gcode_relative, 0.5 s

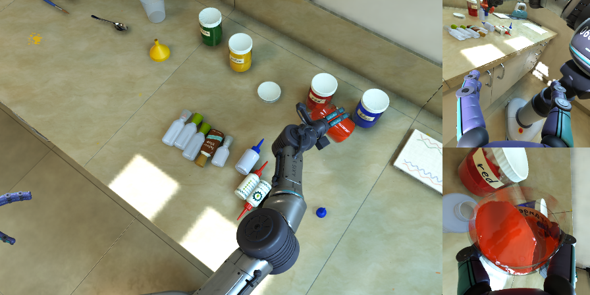R 441 -592 80, 47 -75 -47, -1 -53 85, 49, tips 0 -29 95, 8 30 96, -8 33 97. L 302 106 123, -20 -92 -33, -97 14 20, 83, tips 0 50 96, 8 -49 97, -8 -49 97. Camera 66 -311 840, 41 -2 -91, -13 -99 -4

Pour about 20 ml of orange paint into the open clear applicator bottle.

T1 G91 G1 X-0.2 Y-0.5 Z0.3 A-0.4 B0.9 C0.0 S33.9
